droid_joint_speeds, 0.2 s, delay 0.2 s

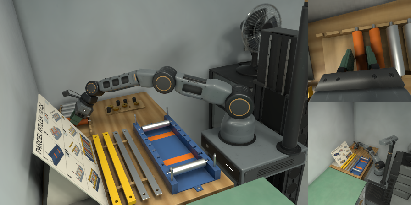R joints 34 67 38 26 40 133, 709 -378 44, 65 -10 -75, -7 -100 7, 34. Torso joints 398. Base. Camera 691 813 616, -28 -86 -42, -94 34 -8

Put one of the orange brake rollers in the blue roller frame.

[0.00, 0.05, -0.07, -0.02, 0.03, 0.02, 0.64, -0.001, 0.000, 0.000, 0.00]
